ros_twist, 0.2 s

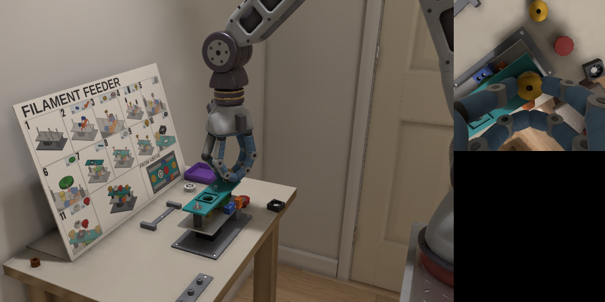R 747 21 113, -4 4 -100, -57 -82 0, 18, tips 18 -17 145, 18 18 145, -18 4 141, -18 -4 141. Base. Camera 396 762 495, 41 -83 -37, -90 -44 -1

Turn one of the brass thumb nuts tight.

twist: {linear: {x: 0.014, y: 0.012, z: 0.000}, angular: {x: 0.03, y: 0.02, z: -1.00}}
gripper: {position: 0.003}
thumb: {thumb_x: 0.000, thumb_y: 0.000, thumb_z: 0.000}
index: {index_x: 0.000, index_y: 0.000, index_z: 0.000}
middle: {middle_x: 0.000, middle_y: 0.000, middle_z: 0.000}
ring: {ring_x: 0.000, ring_y: 0.000, ring_z: 0.000}
cmd_vel: {linear: {x: 0.000, y: 0.000}, angular: {z: 0.00}}
